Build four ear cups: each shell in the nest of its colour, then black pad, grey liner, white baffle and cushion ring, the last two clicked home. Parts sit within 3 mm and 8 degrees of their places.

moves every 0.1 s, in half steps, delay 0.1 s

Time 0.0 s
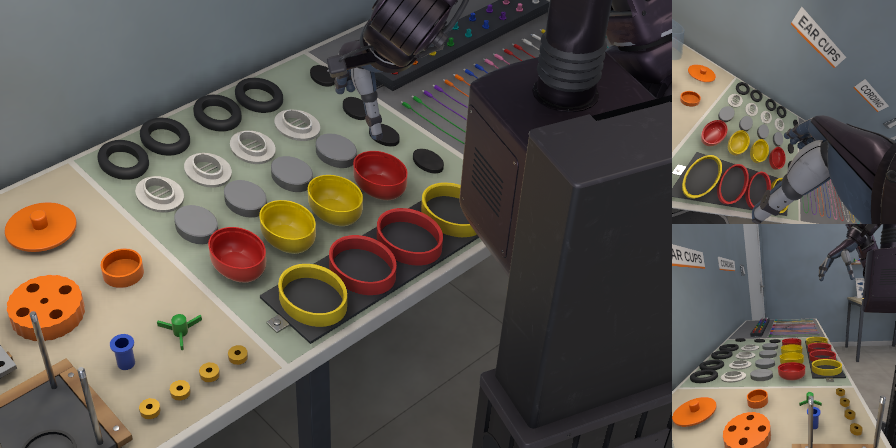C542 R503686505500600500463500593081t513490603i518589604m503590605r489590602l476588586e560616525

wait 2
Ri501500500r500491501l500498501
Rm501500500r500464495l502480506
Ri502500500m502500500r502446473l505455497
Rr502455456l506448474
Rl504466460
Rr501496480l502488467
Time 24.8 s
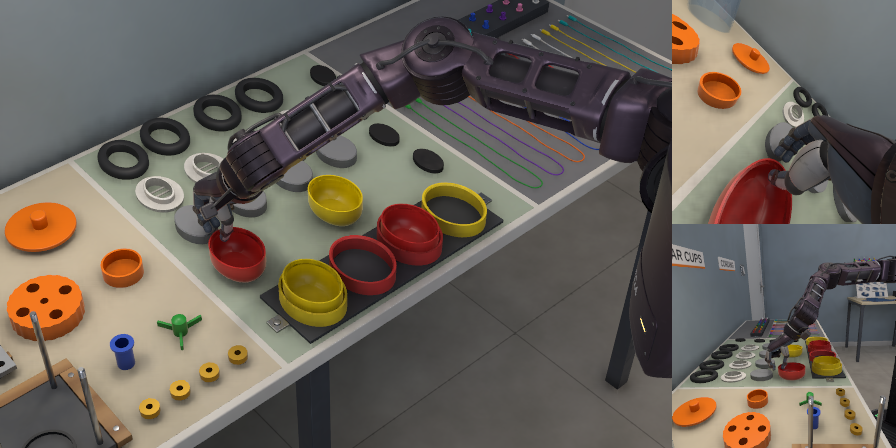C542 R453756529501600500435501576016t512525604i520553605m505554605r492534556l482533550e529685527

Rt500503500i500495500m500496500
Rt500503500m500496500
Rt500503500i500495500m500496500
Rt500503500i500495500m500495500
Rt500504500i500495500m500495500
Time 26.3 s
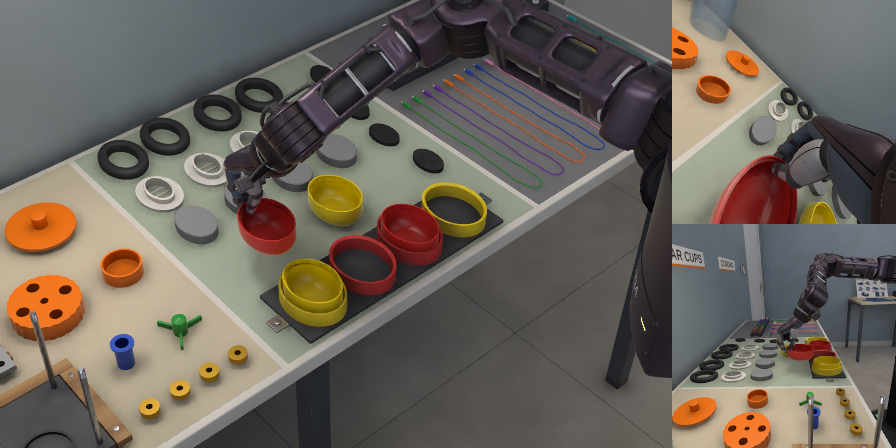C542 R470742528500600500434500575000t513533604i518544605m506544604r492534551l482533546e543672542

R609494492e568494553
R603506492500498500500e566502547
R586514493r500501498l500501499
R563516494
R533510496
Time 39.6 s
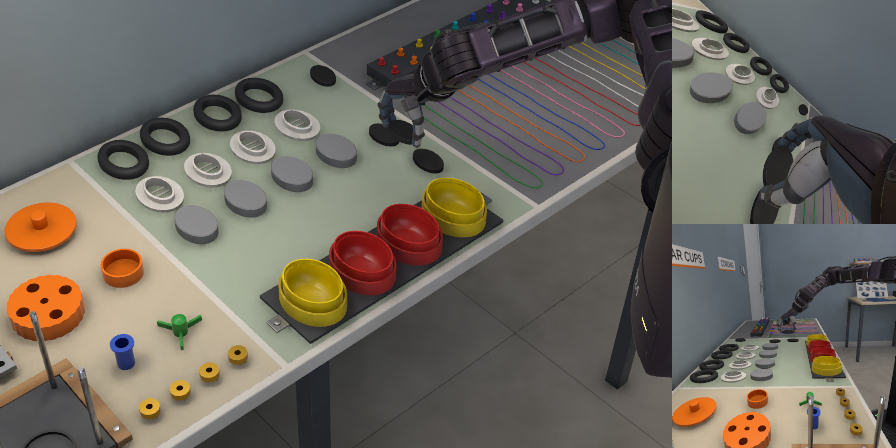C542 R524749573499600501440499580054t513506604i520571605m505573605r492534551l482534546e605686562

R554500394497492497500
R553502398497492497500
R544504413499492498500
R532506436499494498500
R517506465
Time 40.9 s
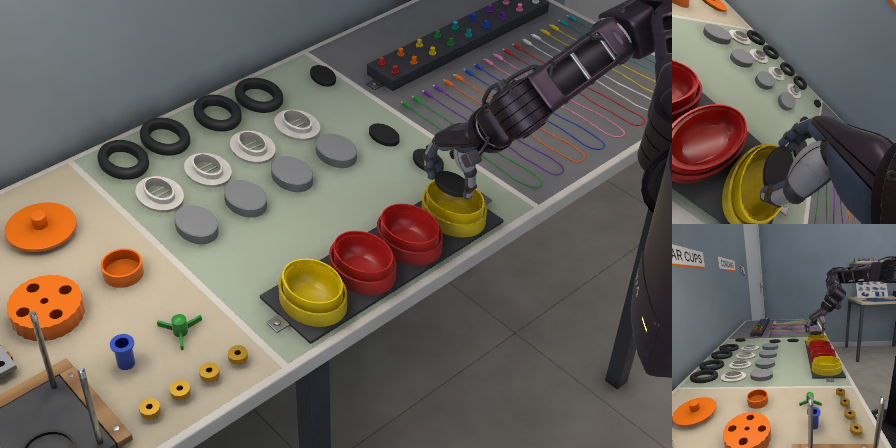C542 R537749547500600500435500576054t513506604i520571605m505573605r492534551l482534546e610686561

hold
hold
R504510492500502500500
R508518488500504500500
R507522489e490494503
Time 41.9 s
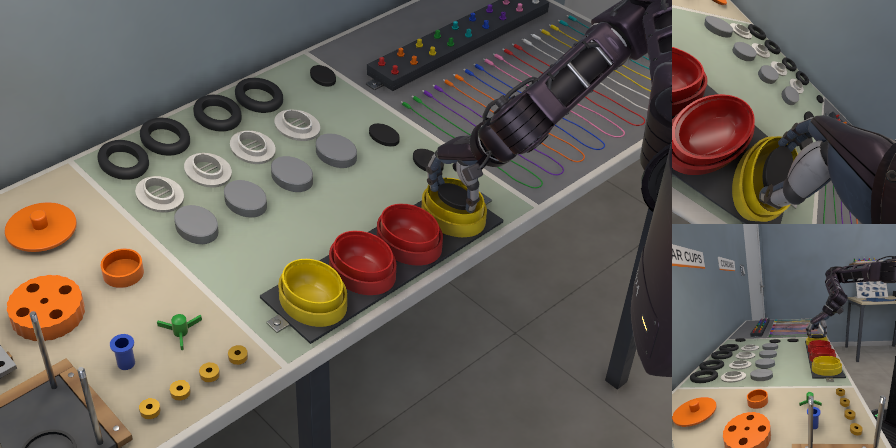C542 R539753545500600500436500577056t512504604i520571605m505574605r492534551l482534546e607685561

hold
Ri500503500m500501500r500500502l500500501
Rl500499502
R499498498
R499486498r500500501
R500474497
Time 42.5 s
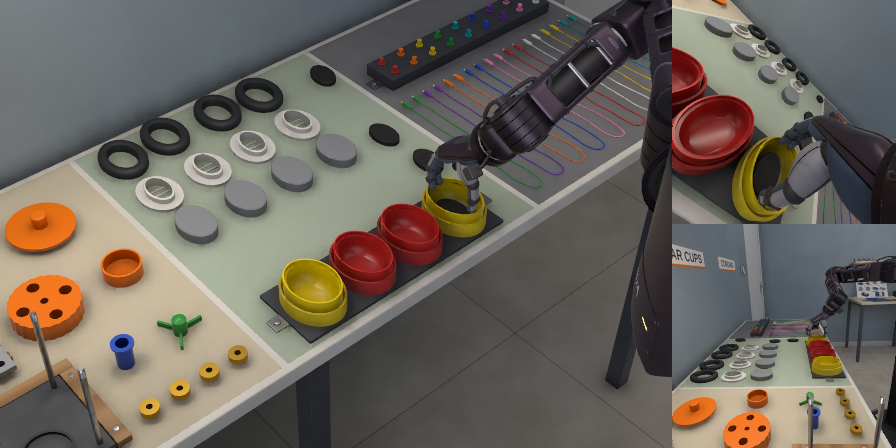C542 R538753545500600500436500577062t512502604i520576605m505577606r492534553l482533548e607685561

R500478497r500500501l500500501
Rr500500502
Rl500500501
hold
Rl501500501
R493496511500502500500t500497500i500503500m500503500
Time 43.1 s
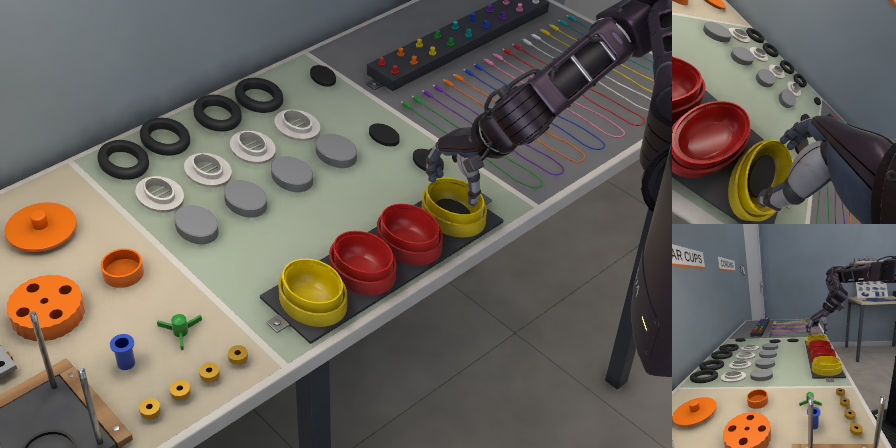C542 R538750545500600500436500577062t512502604i520576605m505577606r492534555l482533549e609685561

R481492537
R468490564500504500500
R456492584500506500500
R451494594500508500500
R448496599501508502500
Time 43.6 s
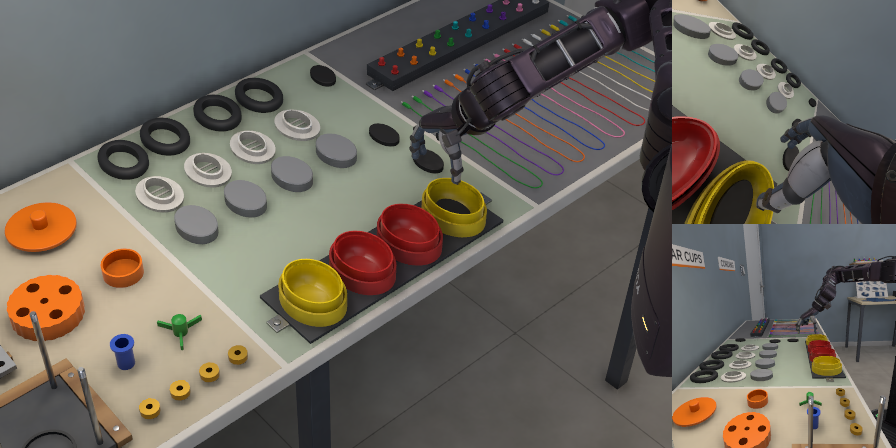C542 R530748561501600499439501580068t512499604i520579605m505580606r492534555l483533550e607684561

R451500599501508502500
R449502601501506502500
R451504599501506502500
R451504599503508500500
R449508601503508500500
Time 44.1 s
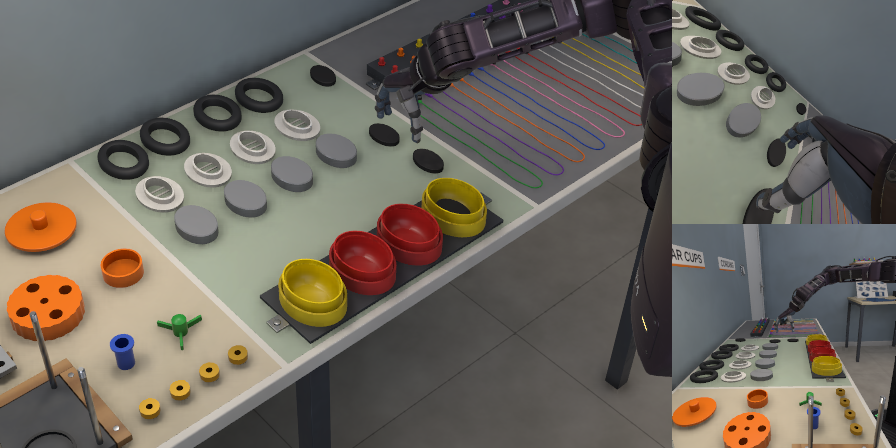C542 R519749584500600499444501583068t512499604i520579605m505580606r492534555l483533550e599684562

R451510599502508499500
R454512591501506502500
R459512579501506502500e420504489
R470510557
R485502529503502500500
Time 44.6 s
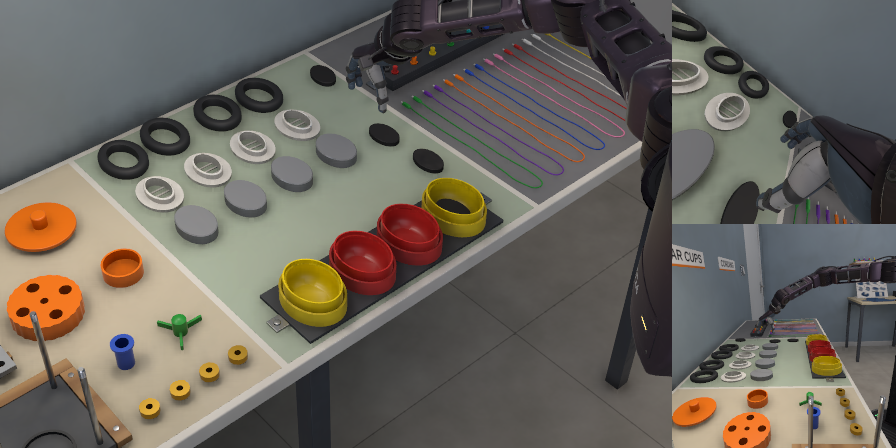C542 R507752608500600499449501586068t512499604i520579605m505580606r492534555l483533550e577685560

hold
hold
hold
hold
hold
hold
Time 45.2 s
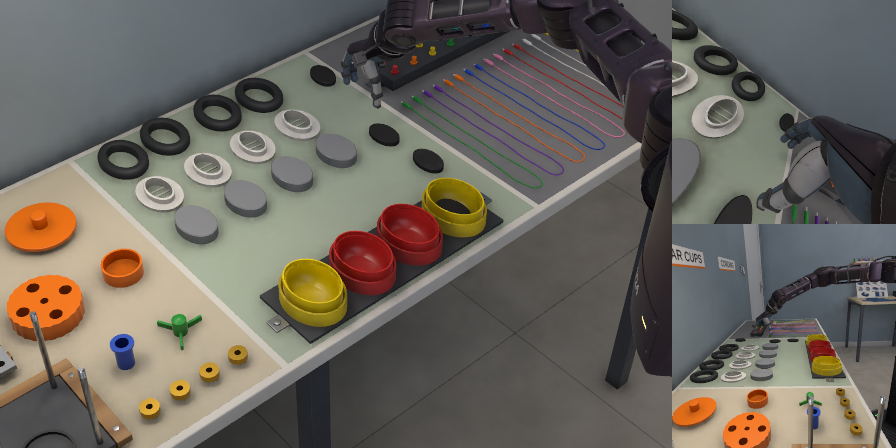C542 R507752609500600500449500586068t512499604i520579605m505580606r492534555l483533550e576686560

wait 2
B502496501
B509486501
B518474500
B525464500
R495506504 B528460500
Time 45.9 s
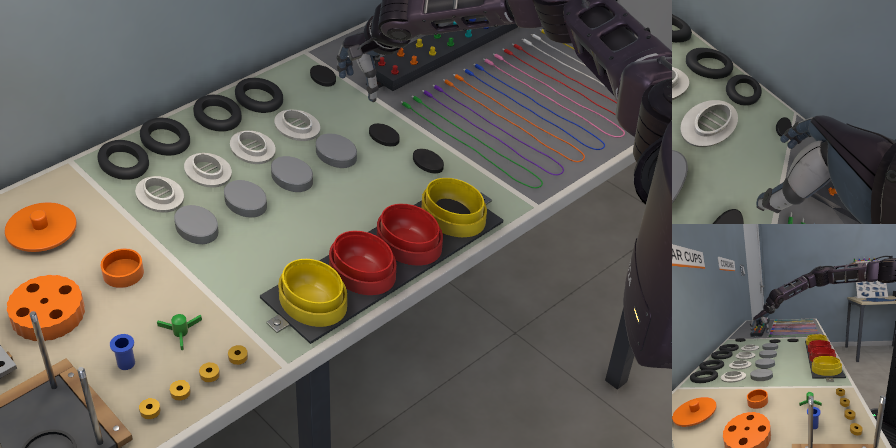C542 R502751617500600500449500586068t512499604i520579605m505580606r492534555l483533550e570686571

B526463501
B520471501
B510485500
hold
hold
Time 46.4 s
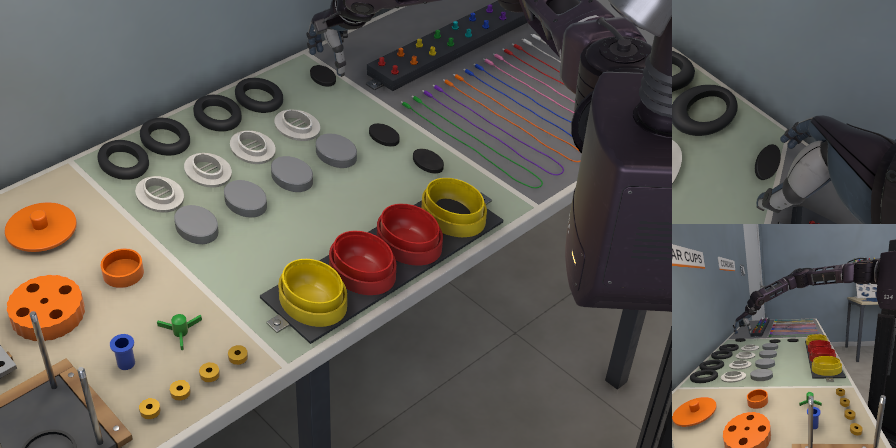C542 R492753634500600499449501586068t512499604i520579605m505580606r492534555l483533550e562685584

hold
hold
hold
hold
hold
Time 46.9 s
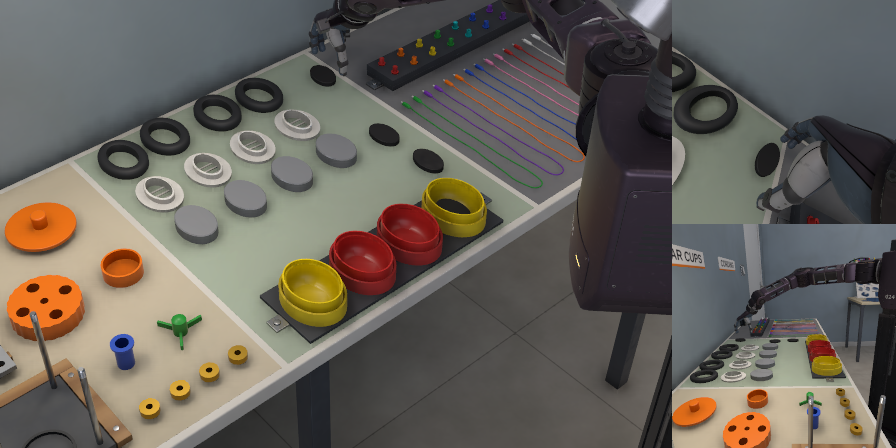C542 R493752633500600500449500586068t512499604i520579605m505580606r492534555l483533550e562686584

hold
hold
R500500500
R491510511
R480522522
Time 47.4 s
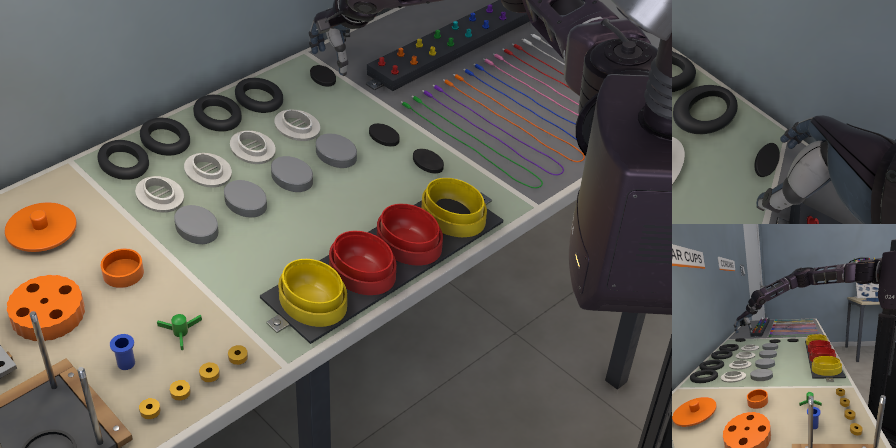C542 R493752633500600500449500586068t512499604i520579605m505580606r492534555l483533550e562686584

R477532522
R483536517
R492534509
R500528503t500505500i500495500m500495500
R502520499
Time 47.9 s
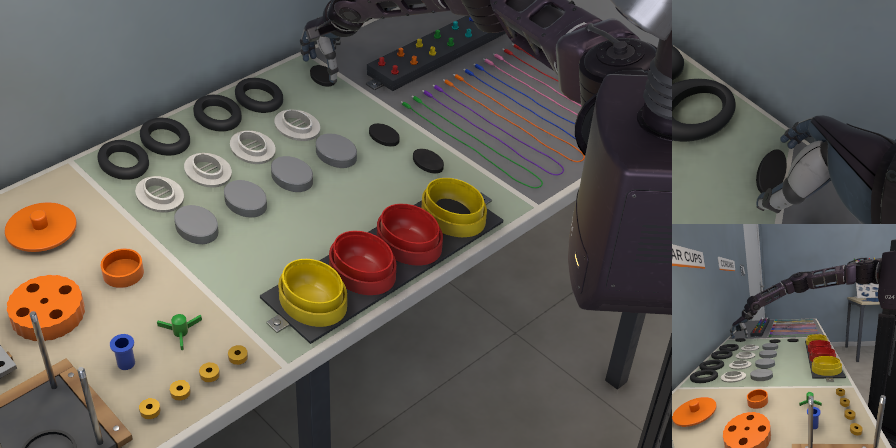C542 R488761638500600500449500586068t512499604i520579605m505580606r492534555l483533550e550693579

R500514497t500505500i500495500
Rt500505500i500496500m500495500
Ri500499500m500498500
Rt500506500i500498500m500497500r500500498l500500498
Ri500498500m500496500
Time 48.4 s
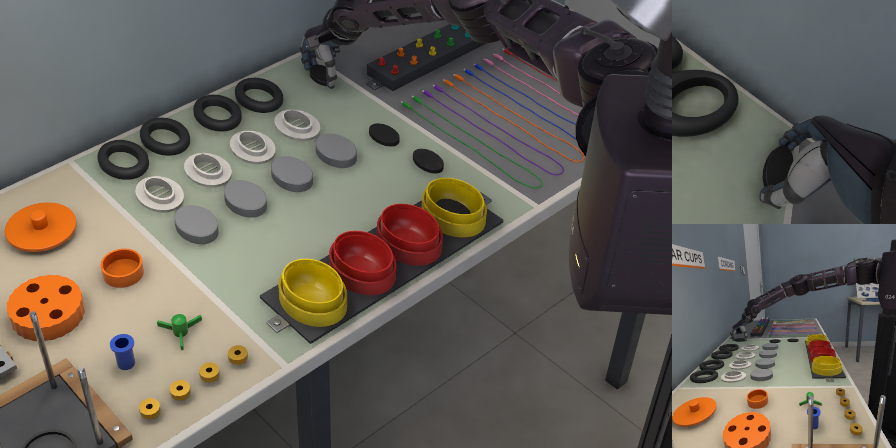C542 R488763638500600500449500586055t513506604i520572605m505575605r492534553l482533548e549694578

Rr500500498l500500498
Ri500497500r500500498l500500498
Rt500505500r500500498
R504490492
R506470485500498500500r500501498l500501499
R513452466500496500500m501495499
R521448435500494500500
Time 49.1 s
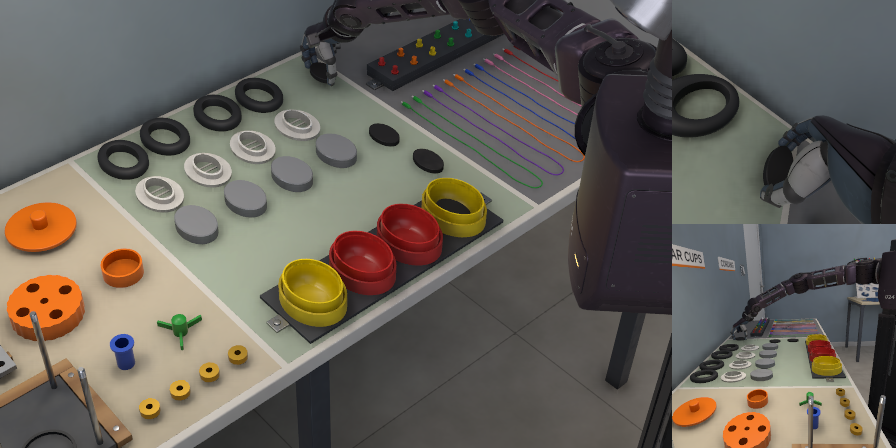C542 R489759635500600500448500585054t513506604i520571605m505574605r492535551l482534546e555690581

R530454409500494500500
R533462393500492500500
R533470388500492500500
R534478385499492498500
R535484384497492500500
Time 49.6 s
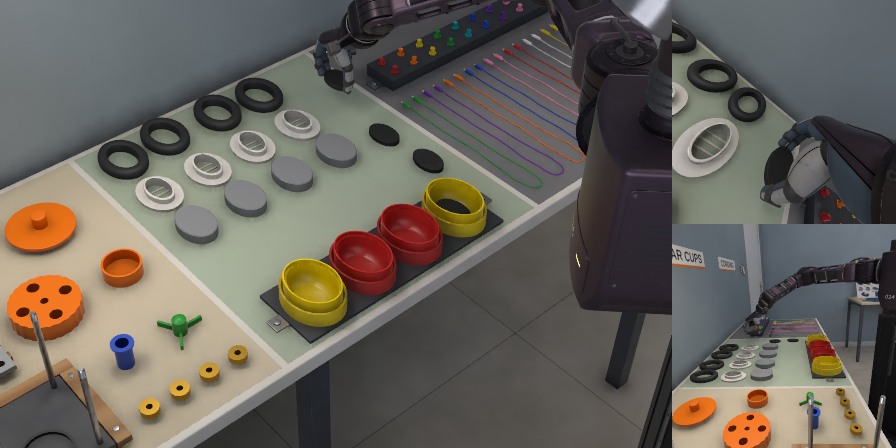C542 R497750610500600501442499582053t513506604i520570605m506573605r492535550l482534546e575684586

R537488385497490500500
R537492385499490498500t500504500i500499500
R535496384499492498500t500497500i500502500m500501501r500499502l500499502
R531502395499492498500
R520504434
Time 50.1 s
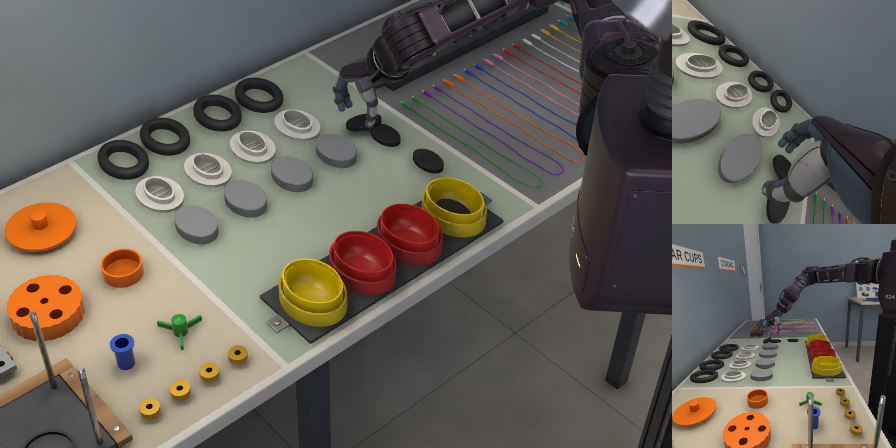C542 R505748583499600501436499577049t513509604i520571605m506571605r492534552l482533547e583684586

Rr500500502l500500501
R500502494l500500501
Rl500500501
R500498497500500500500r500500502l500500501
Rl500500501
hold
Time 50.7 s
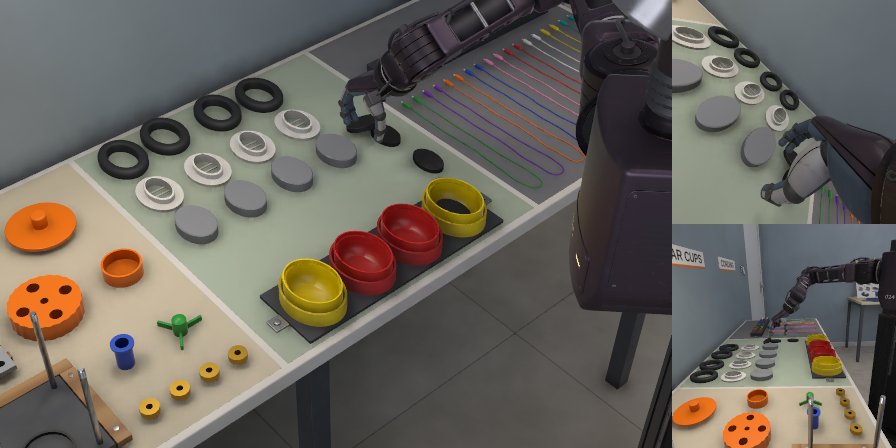C542 R507748580500600500436500577051t513507604i520571605m506571605r492534554l482533549e583684586

Rl501500501
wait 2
R500498503500494500500
R501496510497484500500t500499500i500501500m500501500
R503494516496476498500t500492500i500508500m500509500
R504494523495468497500
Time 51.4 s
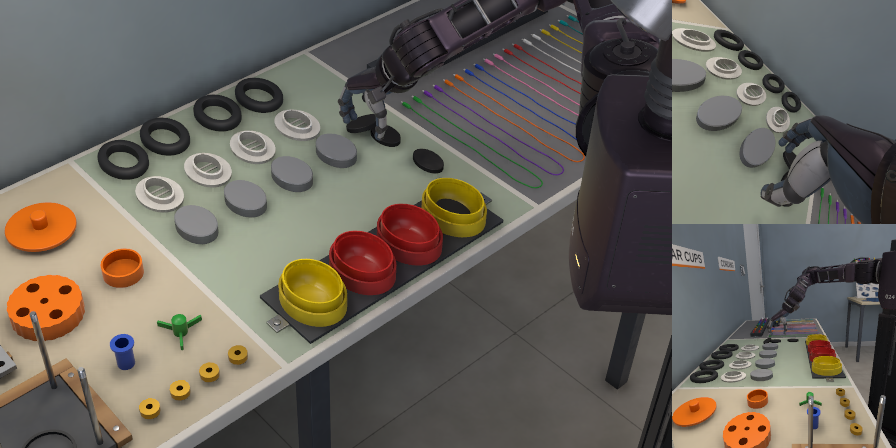C542 R507748581500600499431501572052t512507604i520572605m506571605r492534555l482533550e584684586

R504494526492464496500
R505496527492462496500
R505498527493462498500
R504500526493462498500
R504500526493464498500
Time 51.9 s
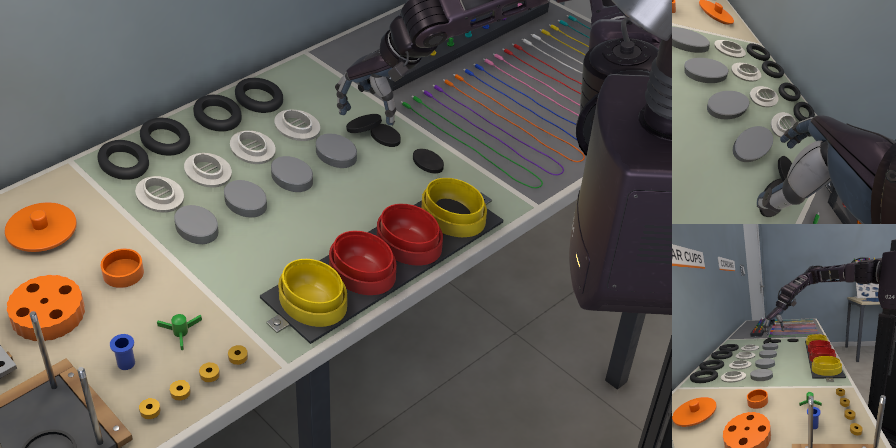C542 R508747588505600492410507544067t512499604i520579605m506580605r492534555l482533550e592683585

R502500527493464498500
R503502529493462498500
R504502526493462498500
R504504526495462497500
R502504524495462497500
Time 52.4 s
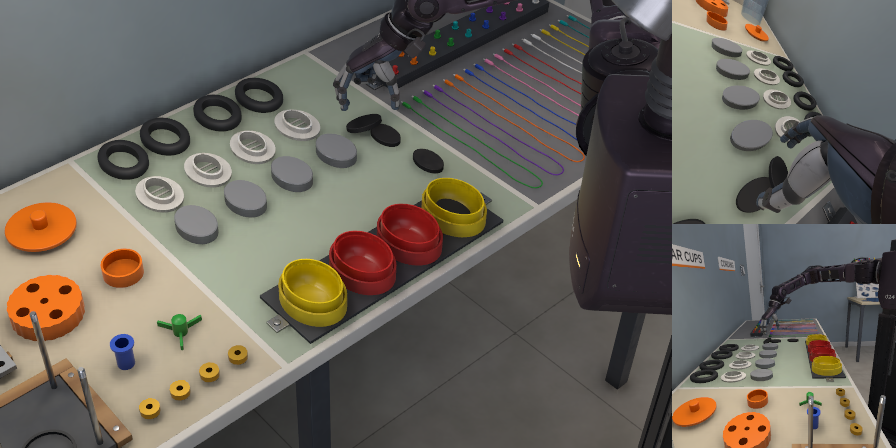C542 R509748595510599488402511513068t512499604i520579605m506580605r492534555l482533550e590683585

R502504524493462498500
R502506524493462498500
R502508524493462498500
R504508523493462498500
R504508520495466497500
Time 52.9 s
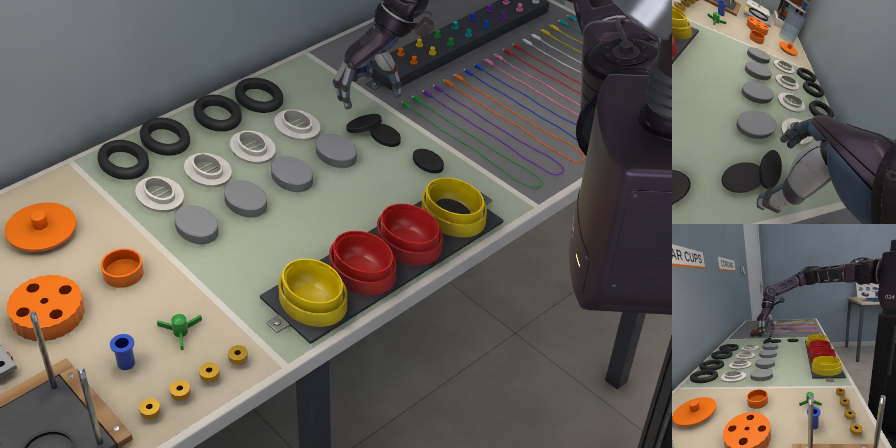C542 R510750602516598486403513481068t512499604i520579605m506580605r492534555l482533550e581684586

R502506514496472498500
R501504507497482500500
hold
hold
R500498497
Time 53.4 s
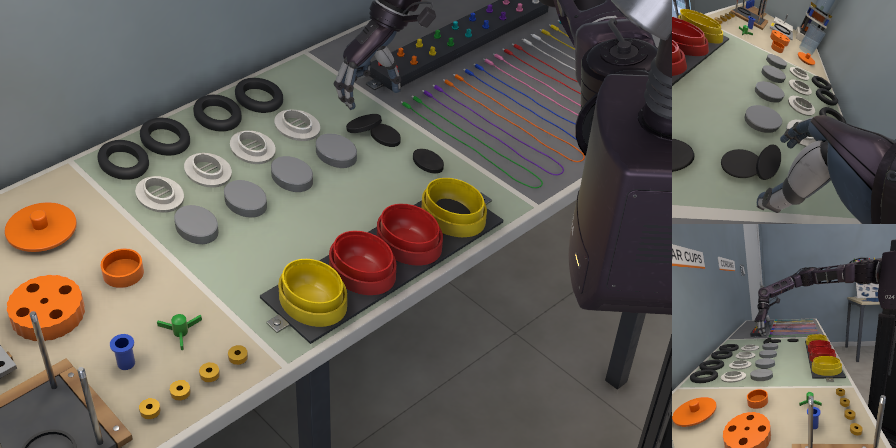C542 R510751604518597486406513467068t512499604i520579605m506580605r492534555l482533550e576685586

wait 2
R497500497
R488512492
R479524484502498499500
R477534482503496500500
R484536484503496500500
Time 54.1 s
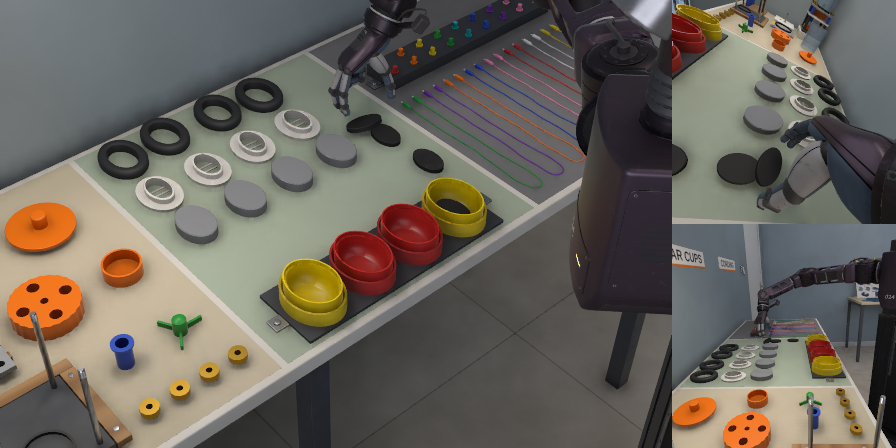C542 R507755602519597487407513466068t512499604i520579605m506580605r492534555l482533550e572686585

R495532491
R502528493t500505500i500495500m500495500
R506520495
R505512496t500505500i500495500
R502506496t500505500i500496500m500495500
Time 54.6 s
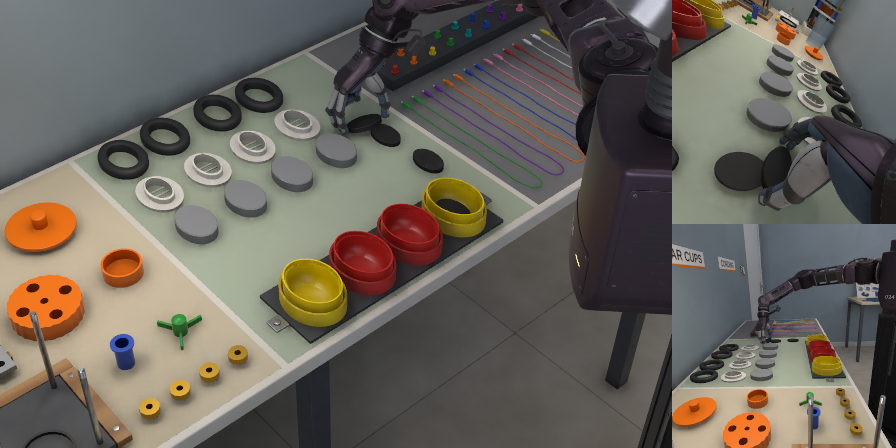C542 R507762601518598488407513465059t513504604i520574605m506575605r492534555l482533550e570688585

Ri500498500m499498500
Rt500505500m499497500r500500498l500500498
Rt500506500i500498500m500497500
Rr500500497l500500498
Rm500496500l500500498
Rr500500498
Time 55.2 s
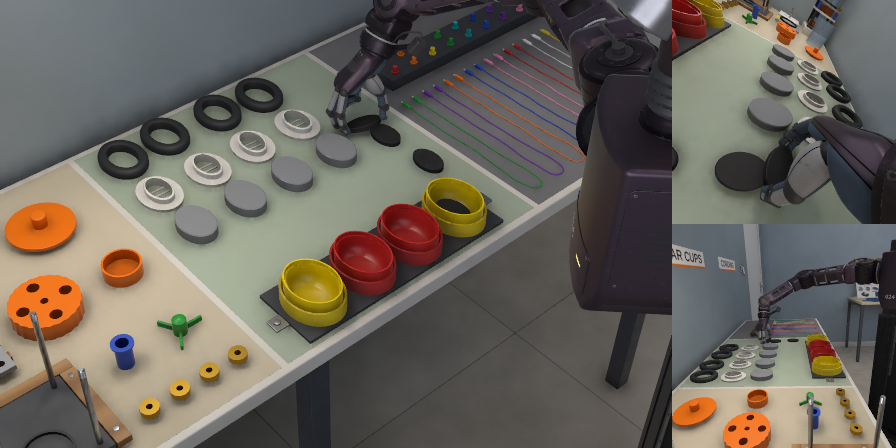C542 R507762601518598488407513465055t513506604i520572605m505574605r492534552l482533547e570688585

R502498499
R502490499
R502480496502506499500
R502472493503516500500
R502468487505528503500
R503468479508536504500t500505500i499498500r499501499l500501499
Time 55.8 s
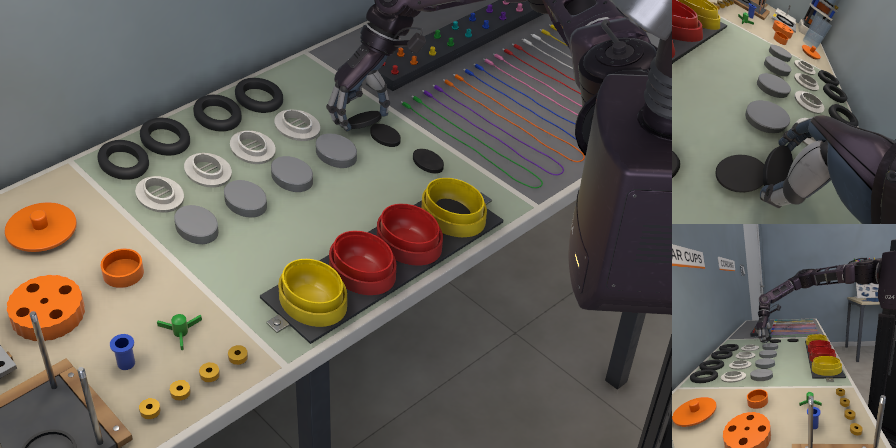C542 R507759601518598488406513470054t513506604i520572605m505574605r492534551l482533547e573687585

R504470473508540504500
R503474469507540502500
R501478467505540503500
R502482465505540503500
R503484463505542503500
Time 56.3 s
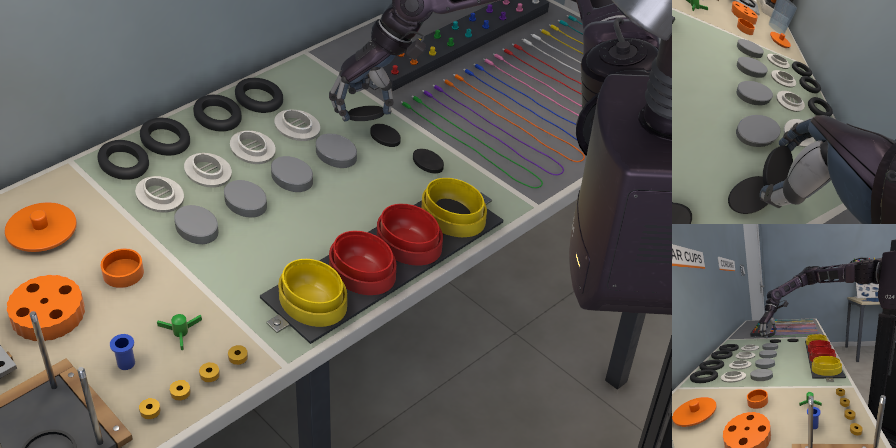C542 R507752594511599489401512506054t513506604i520571605m505574605r491535551l482534546e588683586

R502486462508542504500
R502488462508542504500
R500490460508542504500
R502494462507542502500
R502496462507542502500
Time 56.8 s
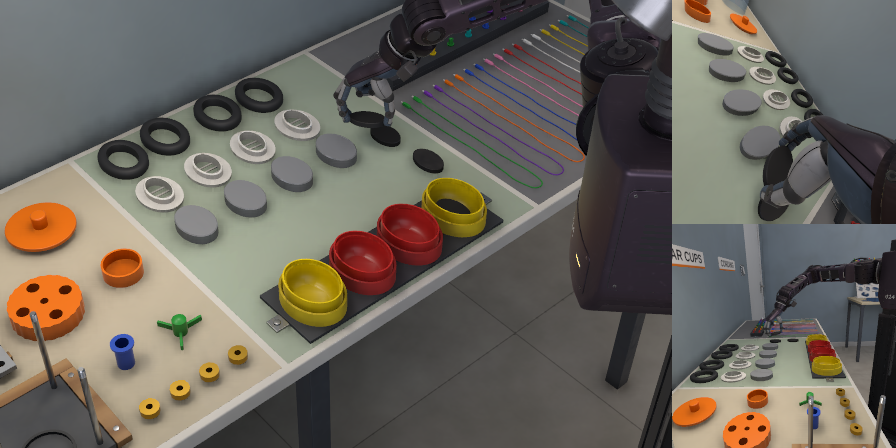C542 R508749585505600493409507541054t513506604i520571605m505574605r491535551l482534546e591682585

R502498462508542504500
R500498460507542505500
R500500463507538505500
R501502467505534503500
R501502476504524502500
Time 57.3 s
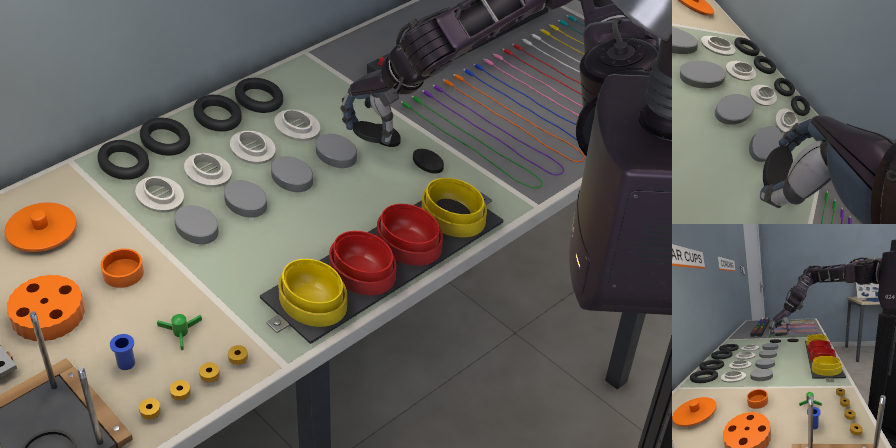C542 R508749576500600499428501570054t513506604i520571605m505574605r491535551l482534546e584684586

R500502487503512500500
R499500496
hold
hold
Rt499506500
B500507500
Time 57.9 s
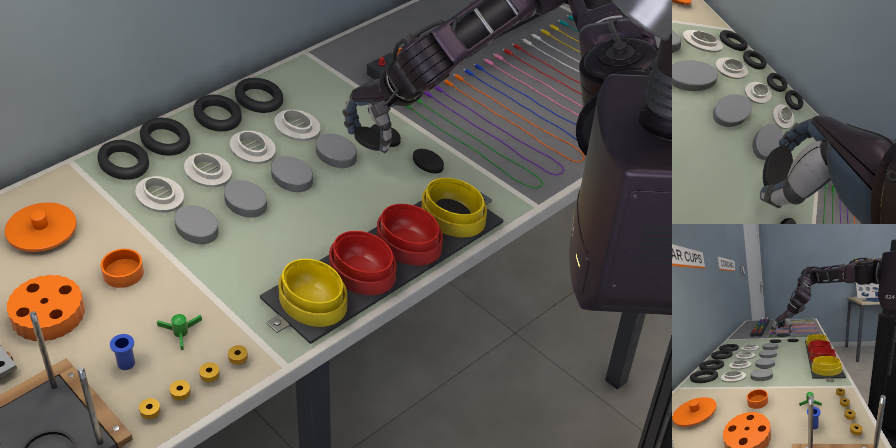C542 R508749574500600500434500575054t513506604i520571605m505574605r491535551l482534546e582684586

B500520500
B500533500
B501545500
B501553500
B500558500
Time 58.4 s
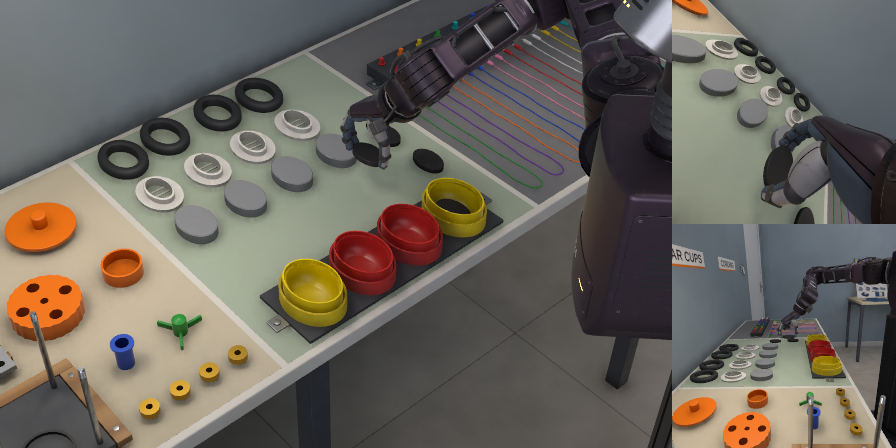C542 R507749558500600500434500575054t512506604i520571605m505574605r491535551l482534546e580684567

B500562500
B501561500
B501555500
B500546500
B500537500
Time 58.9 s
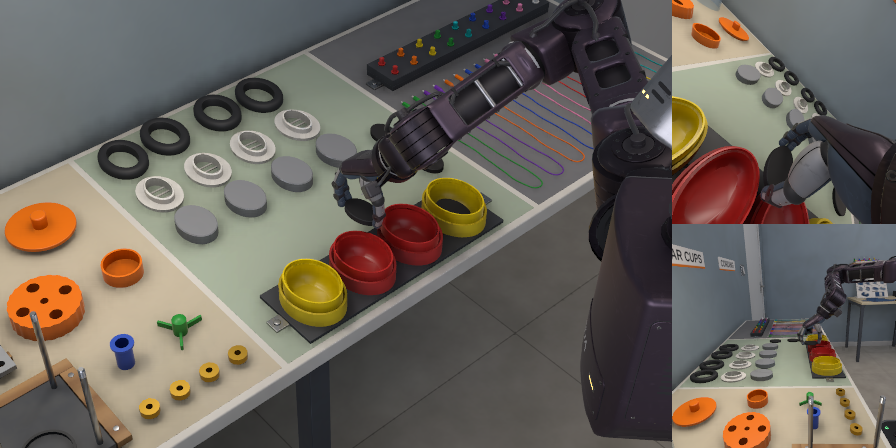C542 R504749525500600501434499575054t512506604i520571605m505574605r491535551l482534546e577684536

B500525500
B500511500
hold
hold
hold
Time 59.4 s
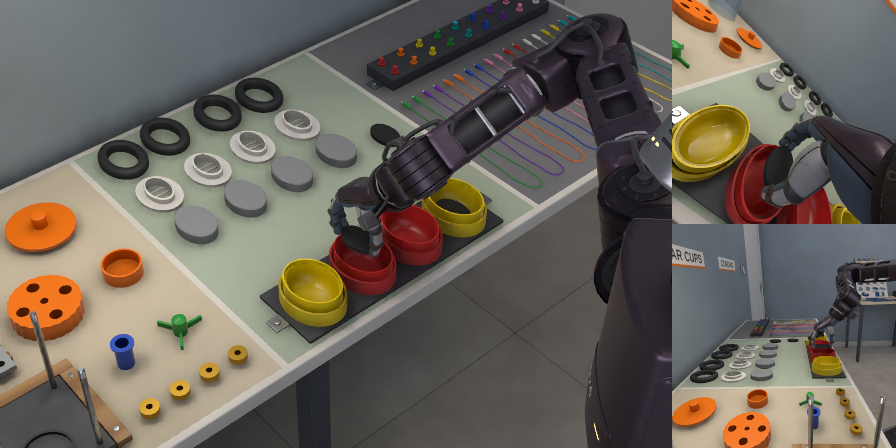C542 R503749517500600501434499575054t512506604i520571605m505574605r491535551l482534546e577684529

hold
hold
hold
hold
R504508492500506500500t501505500m500496500
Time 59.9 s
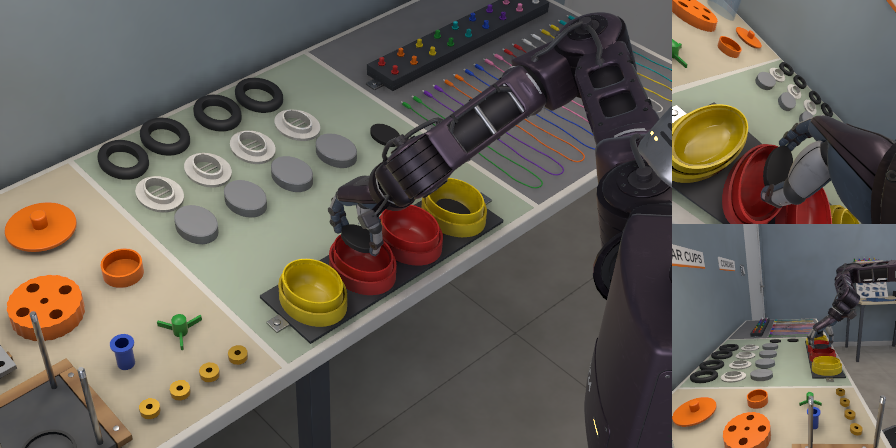C542 R503749517500600500434500575054t512506604i520571605m505574605r491535551l482534546e577684529

R508518485500510500500
R507520486500508500500
R505518493t500504500i500499500m500497500
Rt500501500m500499500
R500504497t500499500i500501500m500501500
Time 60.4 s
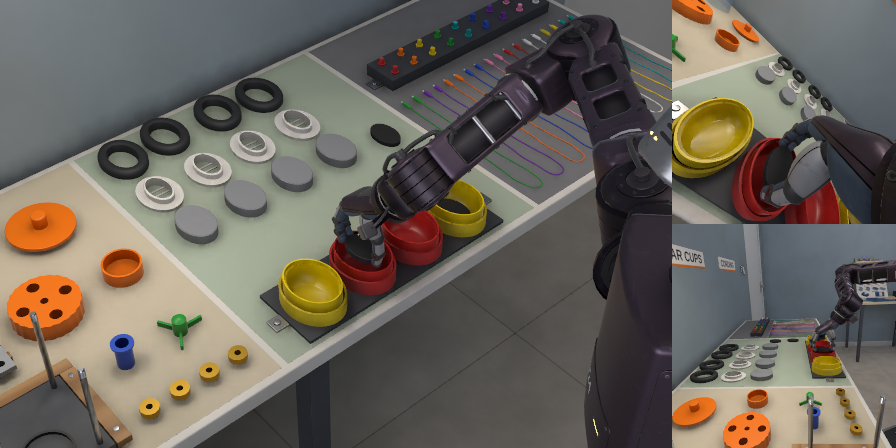C542 R504753516500600500438500579054t512506604i520571605m505574606r491535551l482534546e575685529

Rt500497500i500504500m500503500
Rt500497500m500504500
hold
Ri500502500m500500499r500500502l500500501
Rt500498500m500499500
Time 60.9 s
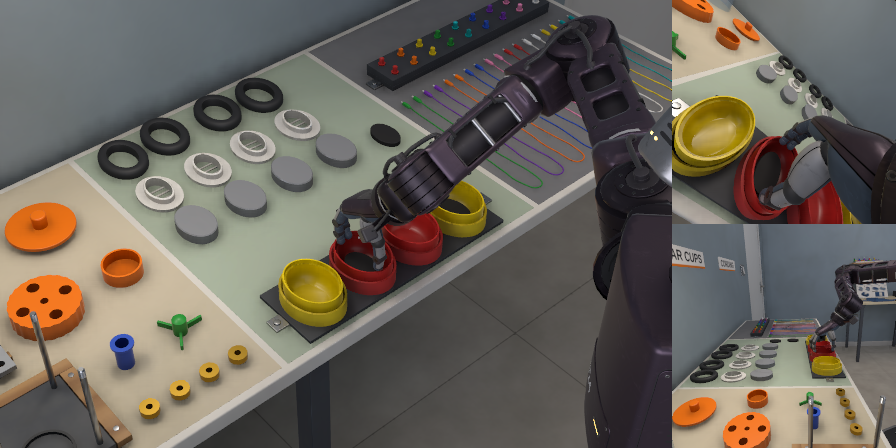C542 R504753516500600500438500578061t512503604i520575605m505578606r491535551l482534546e574685529

R500496500
R500484500
R500474497l500499501
R500478497r500500501l500500501
Rr500499502l500500501
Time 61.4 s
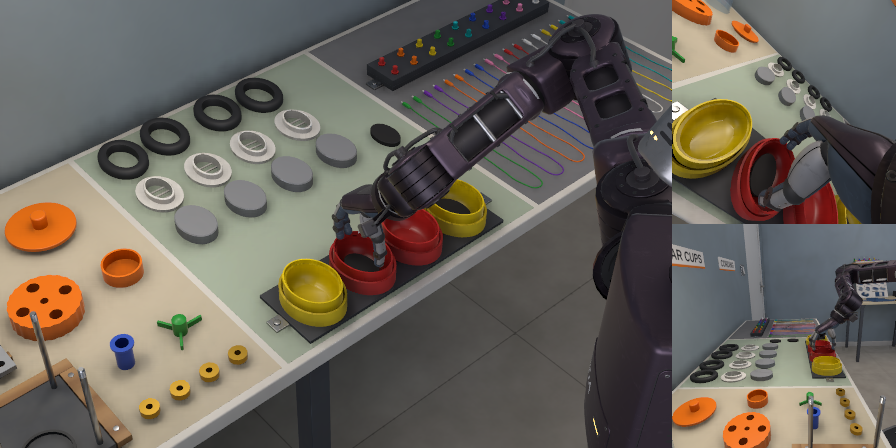C542 R504751516500600500438500578062t512502604i520576605m505577606r491535552l482534547e575685529

Rr500499502l500500501
hold
Rr500500501
Rt501500500r500500501l501500501
hold
R499498498
Rl500499501
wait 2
R512494521t500497500i500503500m500503500
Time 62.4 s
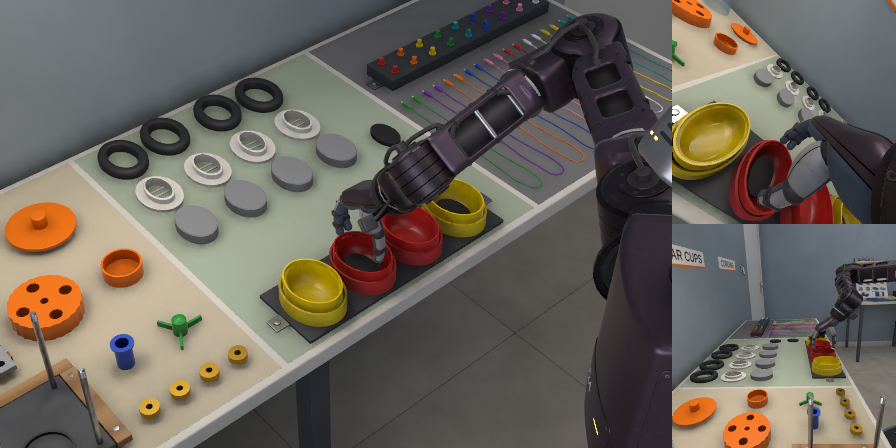C542 R504749516500600500438500578062t513502604i520576605m505577606r491534555l482533550e576684529

R527490548500502500500
R541490573i500503500
R548494582
R552496589
R552498592500502500500
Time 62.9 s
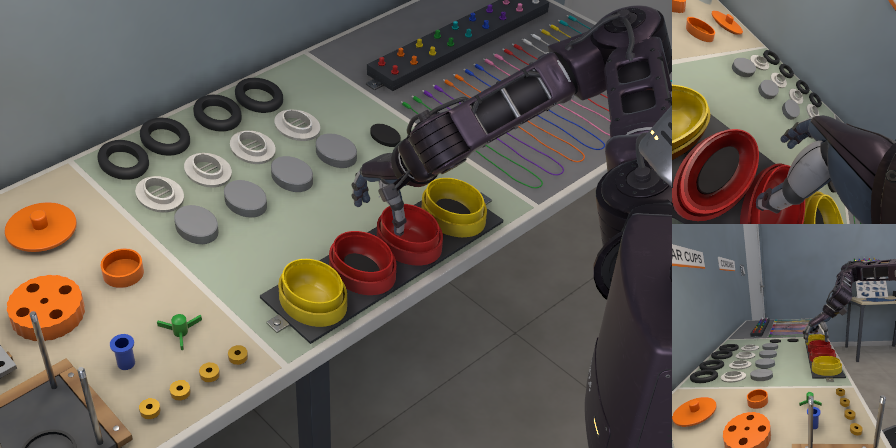C542 R514748533500600500439500579068t513499604i520579606m505579606r491534555l482533550e591680528

R551500591e554490486
R551504591502502499500e547494487
R551506591
R551506591
R551510591500502500500
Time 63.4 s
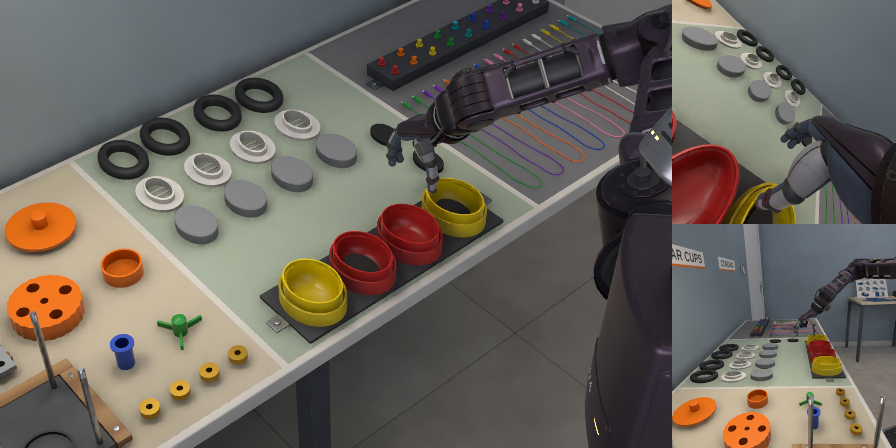C542 R527749556500600500439500580068t513499604i520579606m505579606r491534555l482533550e602677525

R548512588
R539512571
R527510551
R515506527
hold
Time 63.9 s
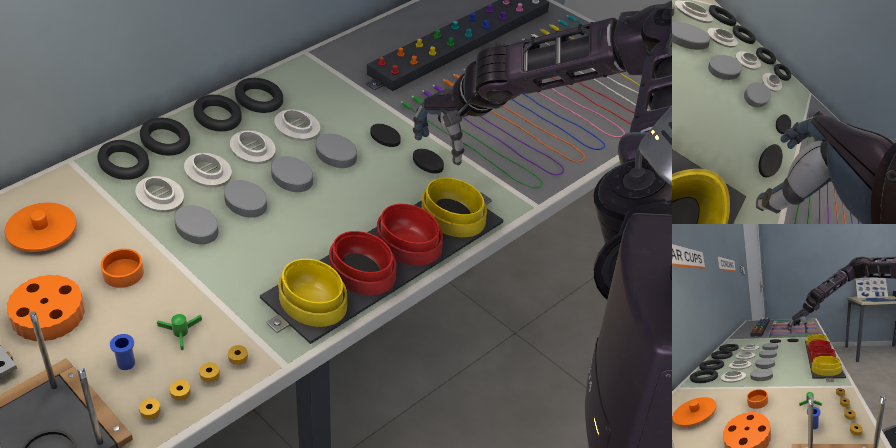C542 R536752573500600499440500580068t513499604i520579606m505579606r491534555l482533550e602676525

hold
hold
hold
R486510512
R475522523
R474534525
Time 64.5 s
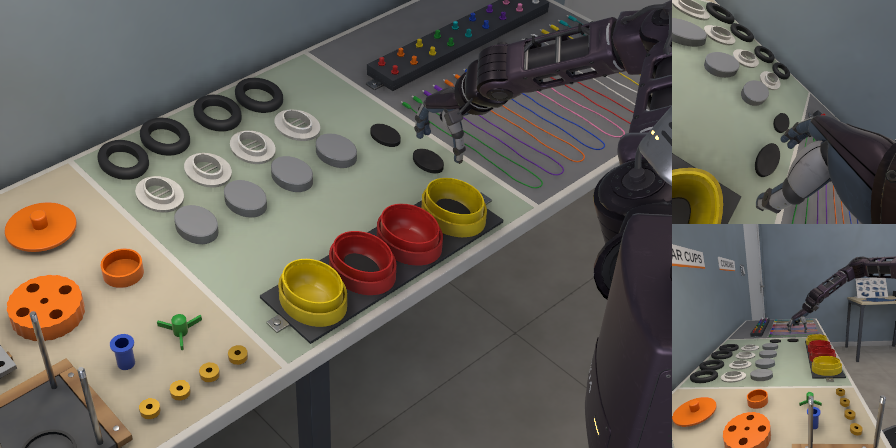C542 R535752574500600500440500580068t513499604i520579606m505579606r491534555l482533550e601676525

R481538518
R489534509
R496530501t500505500i500496500m500496500
R499522498
R499516498t500505500i500496500m500495500
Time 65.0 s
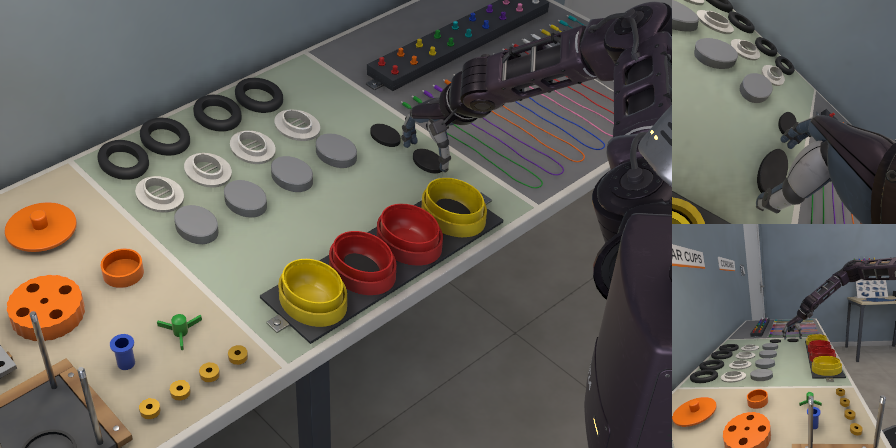C542 R531761578500600500440500580067t513499604i520579606m505579606r491534555l482533550e592680528

Rt500505500i500496500m500495500
Rt500505500i500496500
Rt500503500i501500500m500499500
Rt500505500i500500501m500498499r500500498l501500499
Ri500501500l501500498
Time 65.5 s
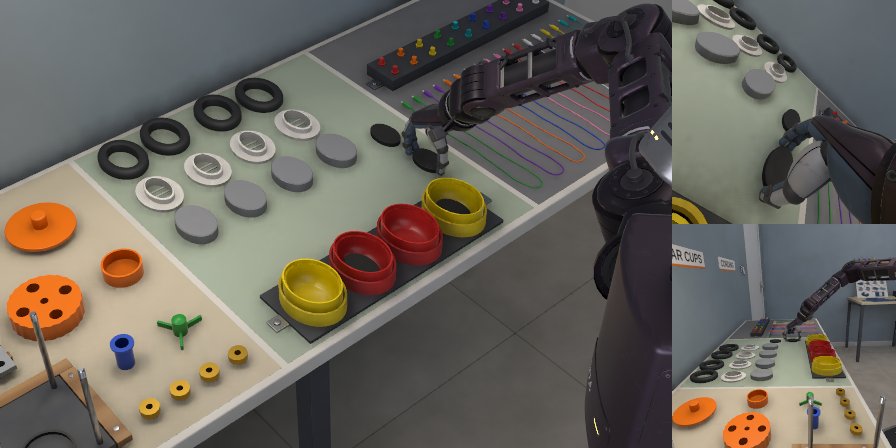C542 R531763578500600500440500580057t513505604i520574606m505574605r491534555l482533550e591681528

Rt500505500i499498499m500496499r500500497
Ri500498499l500500498
R499488496i500498500m500495500r500500498
R498470491t500505500m500495500r500501498l500501498
R494452474i500498500
